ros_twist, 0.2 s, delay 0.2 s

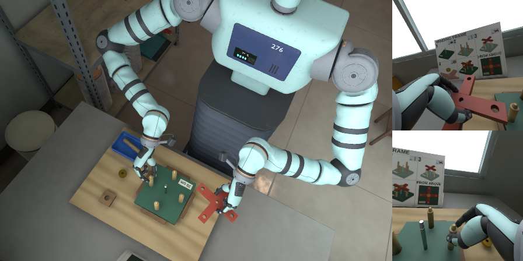R 444 -150 117, 28 52 -81, 89 -46 0, 5, tips 13 25 104, 13 50 105, 6 37 58. L 425 83 173, 25 -40 -88, -85 -53 0, 25, tips 12 -13 104, 12 -63 106, 5 -37 56. Base. Camera 677 43 1041, -45 -14 -88, -46 88 10

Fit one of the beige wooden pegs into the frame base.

right_twist: {linear: {x: -0.001, y: 0.000, z: -0.008}, angular: {x: 0.00, y: 0.00, z: 0.00}}
right_gripper: {position: 0.007}
right_thumb: {thumb_x: -0.004, thumb_y: -0.021, thumb_z: 0.005}
right_index: {index_x: -0.001, index_y: 0.021, index_z: 0.005}
right_middle: {middle_x: 0.000, middle_y: 0.000, middle_z: 0.000}
left_twist: {linear: {x: 0.000, y: 0.000, z: 0.000}, angular: {x: 0.00, y: 0.00, z: 0.00}}
left_gripper: {position: 0.010}
left_thumb: {thumb_x: 0.000, thumb_y: 0.000, thumb_z: 0.000}
left_index: {index_x: 0.000, index_y: 0.000, index_z: 0.000}
left_middle: {middle_x: 0.000, middle_y: 0.000, middle_z: 0.000}
cmd_vel: {linear: {x: 0.000, y: 0.000}, angular: {z: 0.00}}
